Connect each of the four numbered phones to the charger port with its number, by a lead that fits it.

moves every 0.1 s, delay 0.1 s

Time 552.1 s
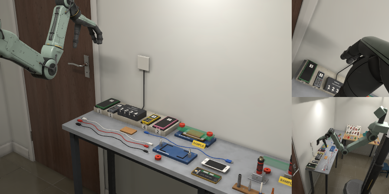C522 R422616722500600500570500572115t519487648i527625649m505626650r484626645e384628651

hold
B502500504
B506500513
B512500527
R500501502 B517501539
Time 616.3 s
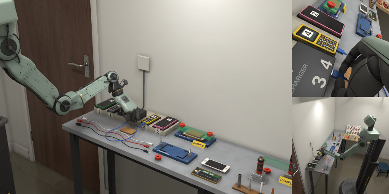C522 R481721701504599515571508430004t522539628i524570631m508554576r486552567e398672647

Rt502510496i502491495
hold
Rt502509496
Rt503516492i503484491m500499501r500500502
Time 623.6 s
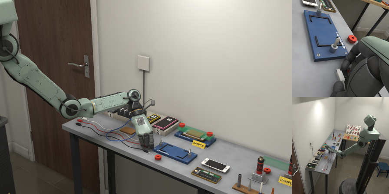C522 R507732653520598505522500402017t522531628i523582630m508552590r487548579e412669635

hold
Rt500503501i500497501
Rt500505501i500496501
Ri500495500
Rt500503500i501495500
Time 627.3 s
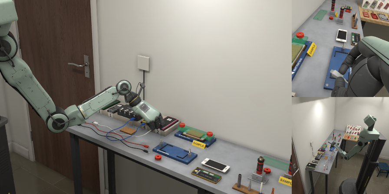C522 R519697649530590530573499431001t523541628i525567631m508554576r487552568e402679620

R511480501497491493500i501492496
R501499513495497489500t502509497i502491496
R491517523493502487500t502508497i502492496
R485531531493502490500t502509497i502491496
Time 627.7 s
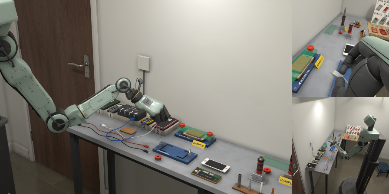C522 R520698654541588525574484435000t523541628i525567631m508554576r487552567e398681621

R483536534494501497500t501508497i501493496
R485536533495500507500t501505498i500495497
R488534530495498515500t501506498i500494497
R494529526494497518500t502507497
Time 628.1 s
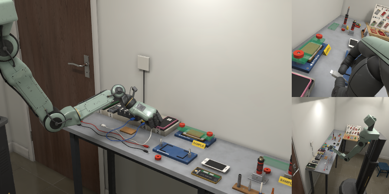C522 R513713668534592517576484437001t522541629i525567631m508554576r487552567e397680627

R499524520494497519500t502508497i502493496
R502516514495498516500t502509496i502492495
R504510509496499511500i502491495
R503505506498500506500
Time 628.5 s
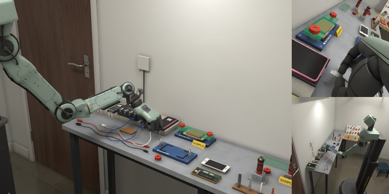C522 R513722674510599510580498440000t523541629i525567631m508554576r487552567e408672635

R502502503t502508497i501492496
R501501501t502507497i501493496
Rt501504499i500496498
hold
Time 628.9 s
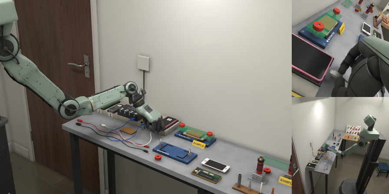C522 R513723675509599510580498440000t523541629i525567631m508554576r487552567e409670636

Rt501504498r500500501
Rm500500501
hold
R500500501500499500500
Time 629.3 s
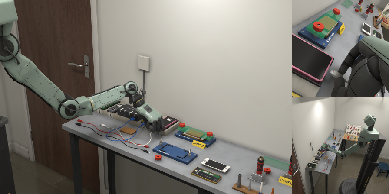C522 R513723675510599510580498440001t523541629i524567631m508554576r487552568e409670636

R501500502502495499500
R503499502504492497500
R503499502503494498500
R502500502501499500500
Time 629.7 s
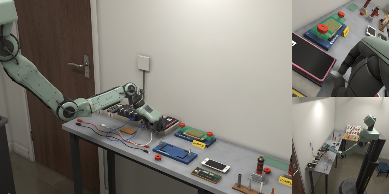C522 R514722676511598514585498447001t523541629i524567631m508554577r487552568e408672634

R502500502498502502500
R501500502495504504500
R501500502494505505500
R501499502495504504500
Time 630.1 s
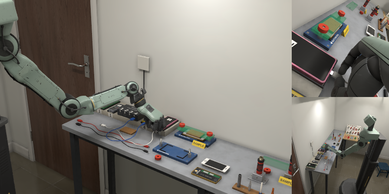C522 R515723676506599508582499442001t523541629i525567631m508554577r487552568e412668638

R500499502499500500500
R500500502503497497500t501505498i501495497
Rt501504499i501496498
R500499500501499499500
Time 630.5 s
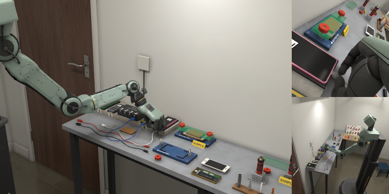C522 R515722677508599509582499443000t523541629i525567631m508554577r487552568e411668638

hold
R501500501
hold
hold
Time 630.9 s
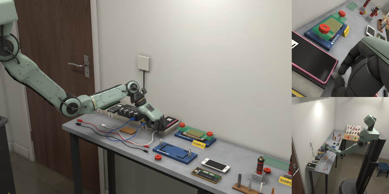C522 R515722677508599509583499444000t523541629i525567631m508554577r487552568e411668637

hold
R498501498
R497501496
R497501494
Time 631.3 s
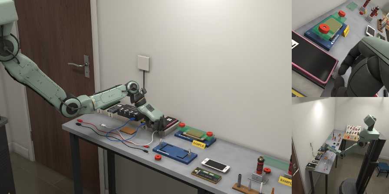C522 R514723676508599510583499444000t524541629i525567631m508554577r487552568e411669637

R497501494
hold
hold
R500500500
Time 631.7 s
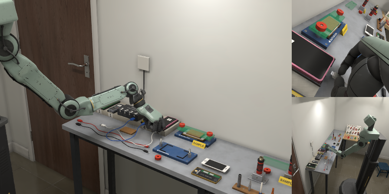C522 R514723675508599510583499444000t523541629i525567631m508554577r487552568e410670636

hold
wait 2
R498502498502502499500
R496505497503504499500
R494508495504506498500
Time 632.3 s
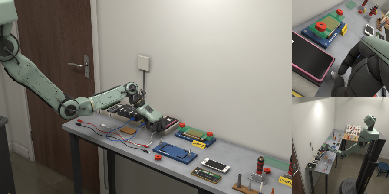C522 R513724674509599511582499442000t523541629i525567631m508554577r487552568e409671635

R493509495504507498500
R494511496503506498500
R496512497502504498500
R497512498501502499500
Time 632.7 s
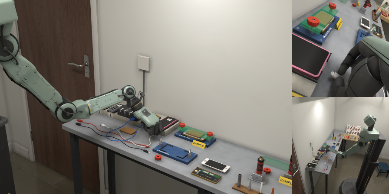C522 R511728673513598515576500435000t523541629i525567631m508554577r487552568e405674633

R499509499
R500506500
R500505500t500504498
R500505500t500505497i501495497
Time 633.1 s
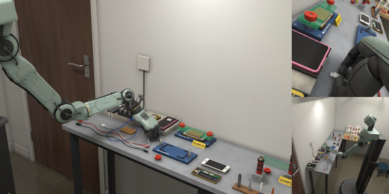C522 R510731672514598516575500434000t524541629i525567631m508554577r487552568e405674633

Rt500506497i501494497m500500499
Rt500507497i501493496
Rt500508497i501492496
Rt500507498i501494497
Rt500502499i500498499
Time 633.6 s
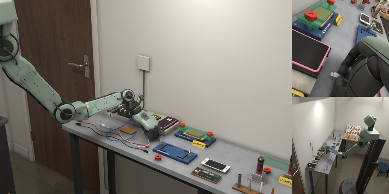C522 R511731672514598516575500434001t523541628i525567630m508554576r487552568e405674633

Rt500499500i501500500
Ri500501500
Rt500498500
Ri500502500
Rt500497500i499504500
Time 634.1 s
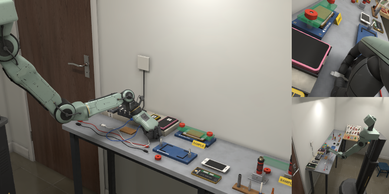C522 R510732672514598516575500434003t523539627i525568630m508554576r487552568e405674633

Rt500492501i499510500m500499504r500499503
Ri498512500m500499507r500498507
Rt499495501i498511500m500500507r500497508
Rt499497501i499507500m500500507r500498507
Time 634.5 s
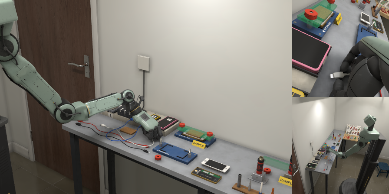C522 R510732672514598516575500434015t523532628i523580630m508553582r487549574e405674633

Rt499502501i500500501m499500508r500499506
Rt499502500i500496500m499499505r500500503
R499499500t500506498i501492498m500500499r500501498
R499497499t500508497i501491497m500500496r500500496
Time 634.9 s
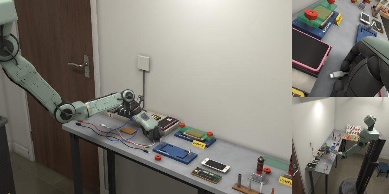C522 R510731672514598516575500434010t523536627i524577629m508553587r487549577e405674633

R497492496i501492497
R495489493t501505499m500500496r500500497
R494490493t500495503i499506503m500500503r500500504
R495493495m500500503
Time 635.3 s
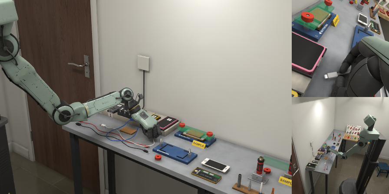C522 R508728670514598516575500434002t523541626i524572628m508553584r487549575e403676631

Rm500500503
Rm500500503
R500500500
hold
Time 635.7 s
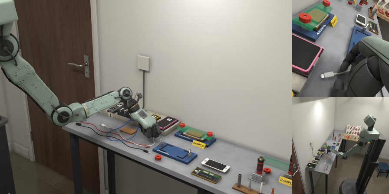C522 R508727669514598516575500434011t523535629i523578631m508552589r487548579e402676631

Rt499502500i500498500m500500501
R501500500501496500500t500502499i500498499
R502501501502491500500t500505498i501495498m500500498r500500498
R504502502503485499500t500500499i500499500m500500501r500500501
R505502504503479498500t500502499i500497499m500500499r500500499
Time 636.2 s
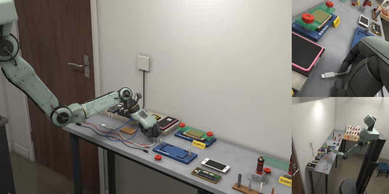C522 R509727670512597520583501445006t522538627i524575629m508552588r487548579e401678628

R506502504504476498500t500498501i500501501m500500501r500500501
R506502505505475498500
R506503504504477498500
R505505503503482498500
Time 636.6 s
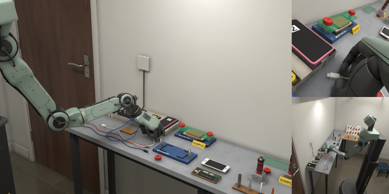C522 R511728673505596528598501478008t522537628i524576630m508552589r487548579e400680622

R503507502503489499500
R501508501502495499500
R501506500501498499500
R500505500
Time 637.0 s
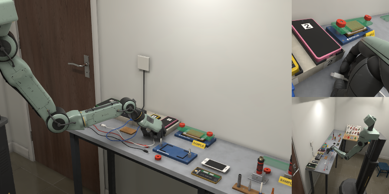C522 R512731673503595531599500489008t522536628i524576630m508552589r487548579e401680620

hold
hold
Rt500503501i500497500
Rt500504501i500495500
hold
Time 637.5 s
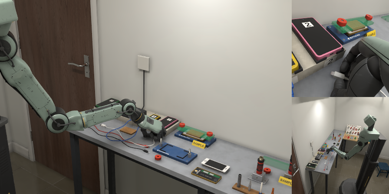C522 R512731673504595531599500489007t523538628i524575630m508552589r487548579e400680620

Ri500495500
Ri500495500
Rt499501500i500495500
R500502500t499499500i500499500
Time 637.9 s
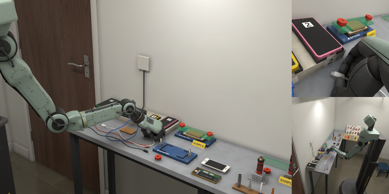C522 R512731673504595531599500489001t523540629i524569631m508552589r487548579e400680620

Rt500502499i501497498m500500499r500500499
Rt500507497i501494496m500500497r500500496
Rt501510495i502491494m500500496
Ri502491495m500500496r500500496
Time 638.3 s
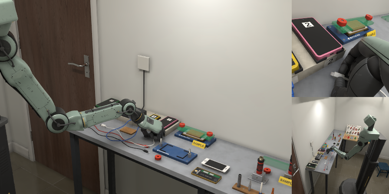C522 R512732673504595531599500489000t523541627i525568630m508552586r487549576e400680620

Rt501510496i502490495m500500496r500500497
Rm500500496r500500497
Rm500500496r500501497
Rm500500496r500501497
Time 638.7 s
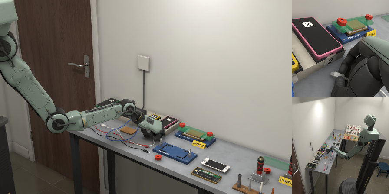C522 R512732673504595531599500489000t523541628i525568630m508552582r487549573e400680620

R500500500
R500499500m500500497r500501497
R500495500t500508497i501491496m500501497r500501497
R500489500501501500500t500505498i501495497
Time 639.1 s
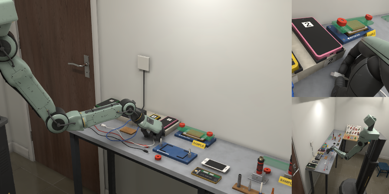C522 R512731673503595531599500489000t523541628i525568630m508552578r487550570e400680620

R500485500503504499500t501504499i501496498m500501498r500501498
R499484499506507498500t501504499m500501499r500501499
R499487499509510497500
R499492499513514495500
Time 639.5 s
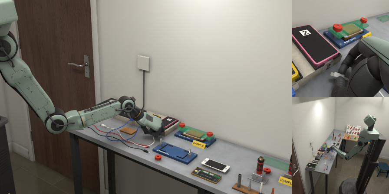C522 R512724673510592539598498479000t523541628i525568631m508554576r487551567e397681619

R499496500515517494500
R498497500516519494500t501505498i501494497
R498497500516519494500i501495497
R498498500516518494500t501506498i501494497
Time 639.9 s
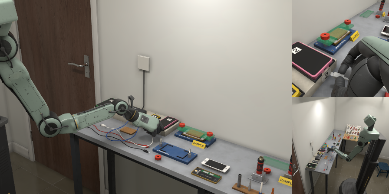C522 R512722674527581552590498456000t523541628i525567631m508554576r487551567e389685617

R499499500515517495500t501507497i501492496
R499499501514516495500t501508496i501491495
R499499501511513496500t501505498i501494497
R499500501507508497500t500504499i501496498
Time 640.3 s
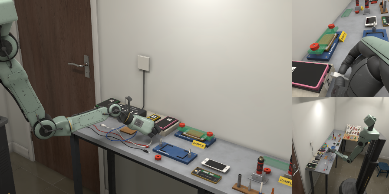C522 R513721674547566559576503435000t523541628i525567631m508554576r487551567e385686617

R500499501504504498500
R500500500502502500500
hold
hold
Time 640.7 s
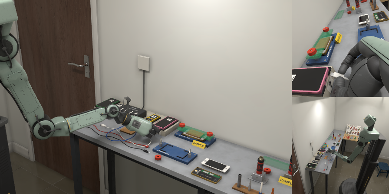C522 R513721674552562559572506431001t523541629i525568631m508554576r487551567e384686617

R500499501496500503500
R500499501491501506500
R501498502485501511500t501504498i501495497
R501499502480501515500
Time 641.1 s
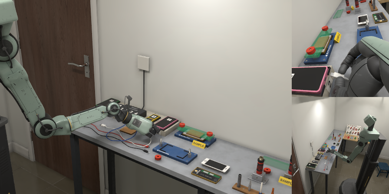C522 R512721674546573550571503429001t523541628i525568631m508554576r487551567e389684620

R503499503478502517500t501505498i501494497
R503500504478502518500t501506497i501493496
R503500504480502516500t501507497i501492496
R503501505484501513500t501508496i501491495
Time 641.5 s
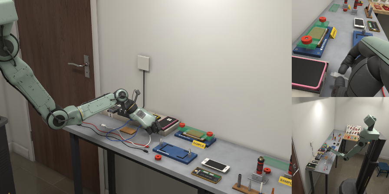C522 R513722674526594522568498427000t523541628i525567631m508554576r487551567e403675632

R503501504491501507500t501510496
R502501503497500503500t501508496
R501500502499500501500t501505498i501495497
Rt501504499
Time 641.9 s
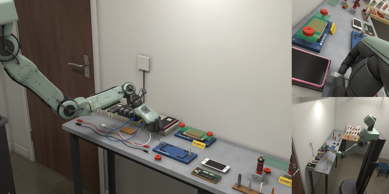C522 R513723675520597514568497427000t523541628i524567631m508554576r487551567e408671637

R500500500
hold
hold
hold
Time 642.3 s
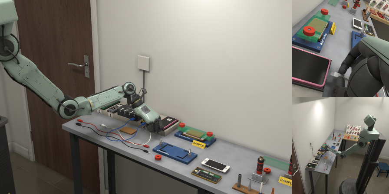C522 R513723675520597514568496427001t523541629i525567631m508554576r487551567e408671637

R501500502503495498500
R503500504505491496500
R503500503t501505498
R502499502t501504498
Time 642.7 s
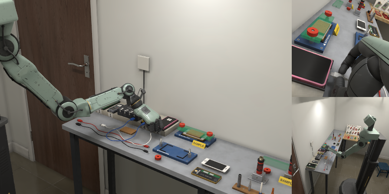C522 R514723677522596519574497432001t523541629i525567631m508554576r487551567e406673635

R501500502497502502500
R501500502494504504500
R502498503494505505500
R501499502495505504500t501506498i501494497
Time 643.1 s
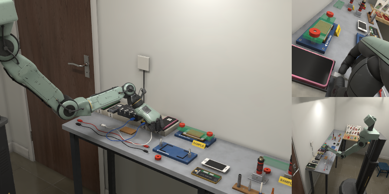C522 R515723677519597514571496430001t523541628i525567630m508554576r487551567e410669639

R501500502499501501500t501507497i501493496
R501501502503497498500t501508497i501492496
R501500501504497497500t502509496i502491495
Rt502510496i502490495
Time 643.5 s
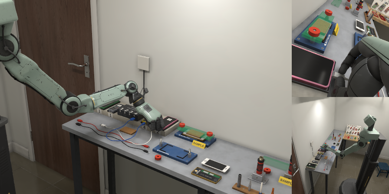C522 R515722677518597514571496429000t523541628i525567631m508554576r487551567e410669638

Ri502490494
Rt502511496i502489494
hold
Rt503514494i503486492m500500501
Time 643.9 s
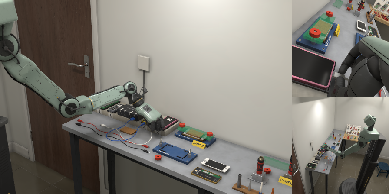C522 R515722678519597515571497430000t523542628i524567631m508554576r487551567e409669638

Rt504522488i505479486r500500501
Rt504527483i506474481
R501501502501501499500
R502501502502501498500t505528483i507473480
R502500504500501498500m500500499r500500499
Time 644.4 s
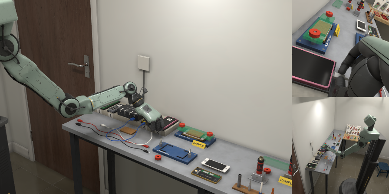C522 R515722678521597516570497429000t522542628i525567631m508554576r487551568e409670638

R502500505499502498500
R503500506501502500500
R503500505502501502500
R503500505
